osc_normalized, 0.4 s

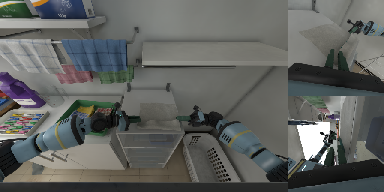R 479 -205 911, 4 100 0, 24 -1 -97, 12. L 470 34 919, 33 -86 -39, -89 -43 18, 13. Base. Head 0 43. Camera 152 0 1397, 73 0 -68, 0 -100 0

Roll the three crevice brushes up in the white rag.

[0.009, -0.028, 0.001, 0.000, 0.000, 0.000, 0.79, 0.017, 0.027, -0.001, -0.007, 0.000, 0.000, 0.77, 0.000, 0.000, 0.000, 0.000, 0.000]
